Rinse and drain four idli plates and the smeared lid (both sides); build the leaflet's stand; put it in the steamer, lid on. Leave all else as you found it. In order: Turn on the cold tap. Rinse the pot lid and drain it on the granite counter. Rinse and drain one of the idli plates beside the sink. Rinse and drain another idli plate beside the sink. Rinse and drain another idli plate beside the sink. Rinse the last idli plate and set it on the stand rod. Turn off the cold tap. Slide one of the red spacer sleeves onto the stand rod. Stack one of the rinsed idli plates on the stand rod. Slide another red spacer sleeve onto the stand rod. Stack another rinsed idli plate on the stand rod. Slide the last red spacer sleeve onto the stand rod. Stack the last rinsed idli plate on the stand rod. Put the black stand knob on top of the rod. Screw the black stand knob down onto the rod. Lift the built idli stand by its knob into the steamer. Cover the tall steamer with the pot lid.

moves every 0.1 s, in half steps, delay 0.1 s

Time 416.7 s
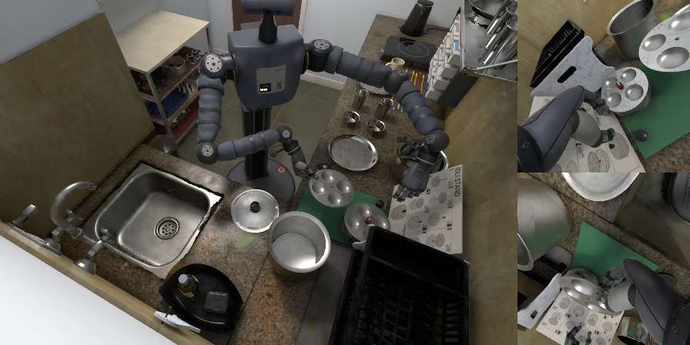C554 R561713400578504438491599495000t516540623i522552625m508551625r488555619l473548608e453688410 L638705381500600500549500587034t514478625i523429625m506428626r490460566l478461559e640652477

hold
hold
Rm500489494
R504498498
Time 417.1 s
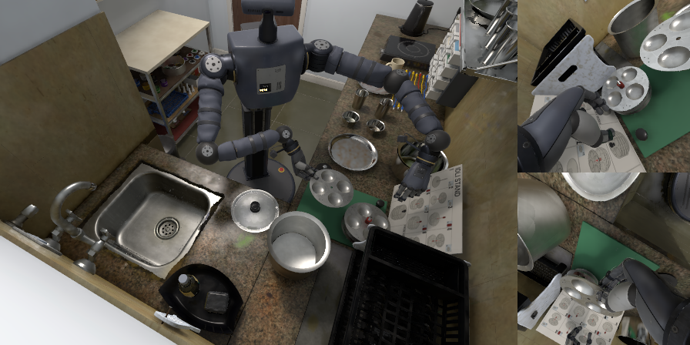C554 R561713400578504438491599495000t516540623i522552625m505551625r488555619l474548609e453688410 L638706380500600500549500587034t514478625i523429625m506428626r490460566l478461559e640652477

R527500480498500498500
R551500460498502496500m498486492
R563500449498502496500
R565500449498502496500
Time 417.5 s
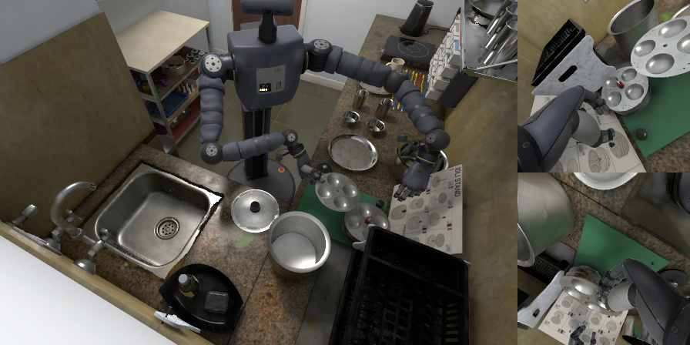C554 R570713392578502437493600494000t516540623i522552625m503551625r488555619l474548609e461687410 L638706380500600500549500587034t514478625i523429625m506428626r490460566l478461559e640652477

R563500449498502496500m502492496l502499499
R563500449498502496500m502494497
R563498449498502494500m502493496l501500500
R561500452m501490495
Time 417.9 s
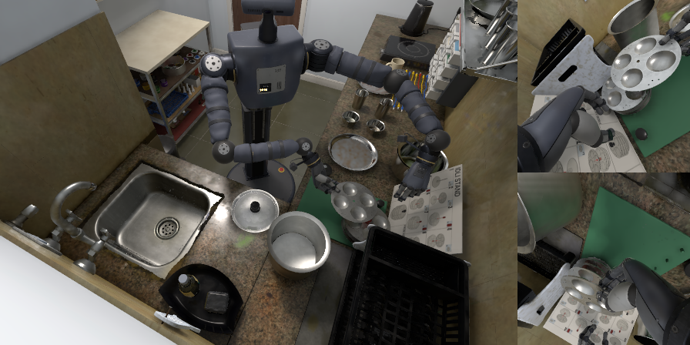C554 R583713381577498436496600493000t516540623i522552625m503551625r488555619l474548608e472685410 L638706380500600500549500587034t514478625i523429625m506428626r490460566l478461559e640652477

R555504456500500496500
R546506465
R530508476
R519512485498500500500
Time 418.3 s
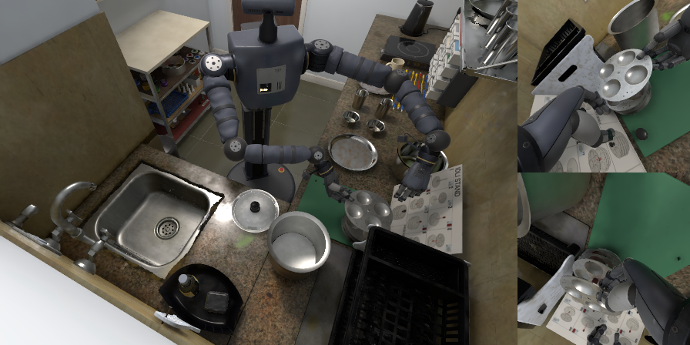C554 R593714373576497435497600492000t516540623i522552625m504551625r488555619l474549609e482683412 L638706380500600500549500587034t514478625i523429625m506428626r490460566l478461559e640652477

R513516489m501490494l500499499
R511514491
R508508493
Rm500489494l500499500
